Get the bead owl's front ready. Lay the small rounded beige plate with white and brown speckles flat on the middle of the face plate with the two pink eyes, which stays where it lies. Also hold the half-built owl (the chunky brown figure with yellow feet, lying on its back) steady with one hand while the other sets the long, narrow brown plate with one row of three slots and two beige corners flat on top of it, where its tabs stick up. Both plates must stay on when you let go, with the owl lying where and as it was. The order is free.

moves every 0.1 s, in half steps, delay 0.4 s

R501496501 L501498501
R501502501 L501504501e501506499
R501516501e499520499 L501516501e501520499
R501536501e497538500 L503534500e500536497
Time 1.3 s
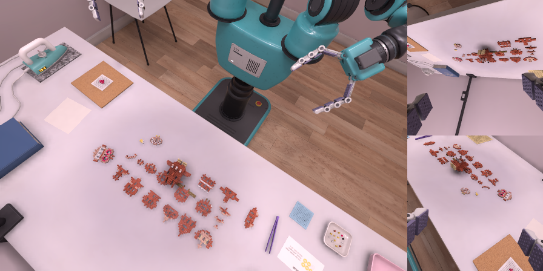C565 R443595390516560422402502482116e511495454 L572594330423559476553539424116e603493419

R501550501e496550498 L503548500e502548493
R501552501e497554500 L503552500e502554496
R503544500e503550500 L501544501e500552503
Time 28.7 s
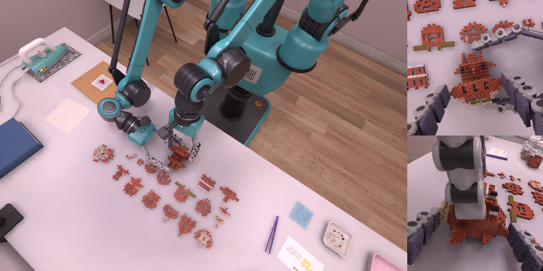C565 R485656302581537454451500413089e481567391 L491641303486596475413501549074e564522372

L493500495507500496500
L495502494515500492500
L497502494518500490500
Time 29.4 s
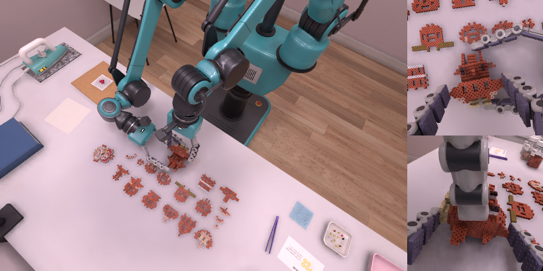C565 R485656302581537454450501413089e481567391 L490641303489597480413501549074e562524370

hold
hold
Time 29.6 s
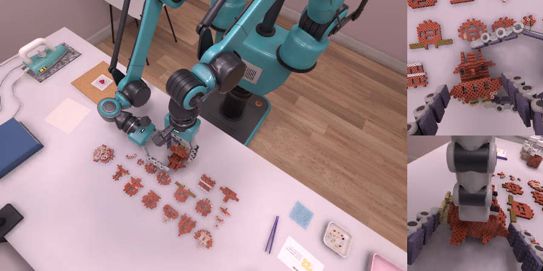C565 R485656302581537454450500413089e481567391 L490642302493599486413501549074e562525369

L504500504487500506500
L504496507475500511500
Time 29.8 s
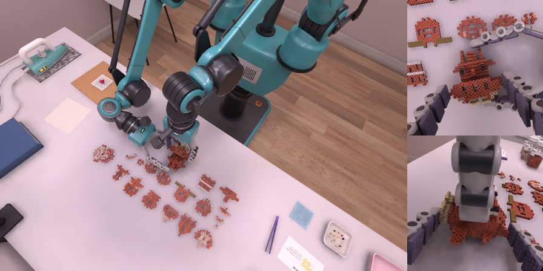C565 R485656302581538454451500413089e481567391 L490642302493599486413501549074e562525369

L502496509475500511500
L501498507
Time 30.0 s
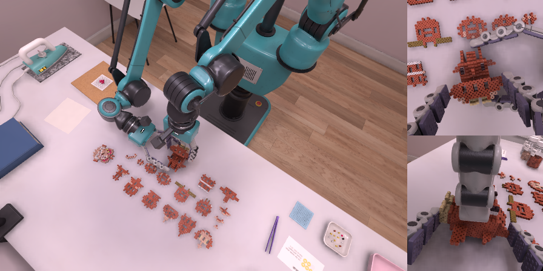C565 R485656302581538454451500413089e481567391 L490642302493599486413501549074e562525369

L498498504
L497498503
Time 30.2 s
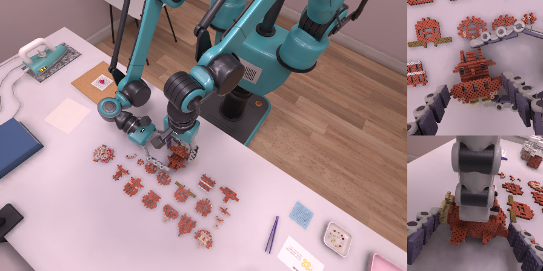C565 R485656302581537454451500413089e481567391 L490642302491598483413501549074e563523370

hold
L500498500
